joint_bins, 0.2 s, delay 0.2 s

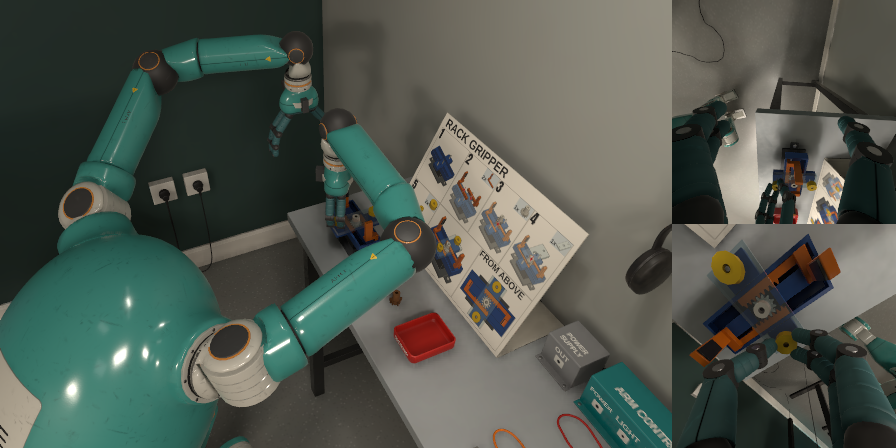R joints 132 44 -71 88 102 -99 -143, 523 -10 89, -1 0 -100, -78 -62 1, 14, tips 0 -16 145, 12 16 145, -12 14 146. L joints 152 63 -104 75 -61 93 22, 599 196 152, 0 0 -100, 95 -32 0, 123, tips 0 71 146, 12 -70 146, -12 -70 146. Torso joints 269. Base. Camera -137 -699 946, 51 53 -68, 72 -69 0

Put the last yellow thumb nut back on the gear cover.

133 130 121 128 133 132 214 0 128 128 128 128 128 128 128 128 128 128 128 128 128 128 128 128 249 128 128 128 128 128 128 128 128 128 128 128 128 128
